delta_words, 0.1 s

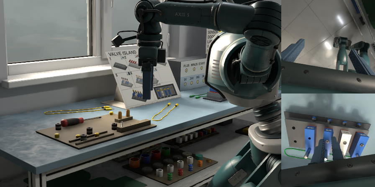R 476 391 2170, 0 100 0, -39 0 -92, 17. L 23 216 1072, 0 100 0, 8 0 100, 110. Base. Camera 475, 0 21 98, 100 -1 0

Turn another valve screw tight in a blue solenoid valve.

R right 1 ccw 28 open 6 L right 0 B500500500
